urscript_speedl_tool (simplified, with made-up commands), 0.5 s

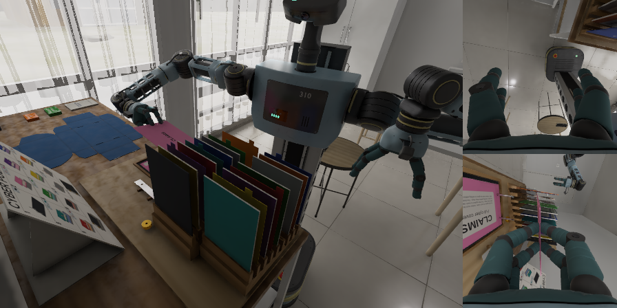R -254 395 783, 76 9 -64, 16 -99 6, 0, tips 19 -6 129, 19 5 130, -19 6 130, -19 -5 130. L 383 342 446, 0 100 0, -85 0 53, 112, tips 19 66 131, 19 -66 131, -19 -66 131, -19 66 131. Base. Camera 576, 3 55 84, 100 -5 0

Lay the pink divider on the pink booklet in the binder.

right: speedl(in_tool([0.012, -0.091, -0.010, -0.09, -0.06, 0.20]), a=5)
right: rq_move(255)
right: set_thumb([0.000, 0.000, 0.000])
right: set_index([0.000, 0.000, 0.000])
right: set_middle([0.000, 0.000, 0.000])
right: set_ring([0.000, 0.000, 0.000])
left: speedl(in_tool([0.000, 0.001, 0.000, 0.00, 0.00, 0.00]), a=5)
left: rq_move(0)
left: set_thumb([0.000, 0.000, 0.000])
left: set_index([0.000, 0.000, 0.000])
left: set_middle([0.000, 0.000, 0.000])
left: set_ring([0.000, 0.000, 0.000])
set_base([0.000, 0.000, 0.000])
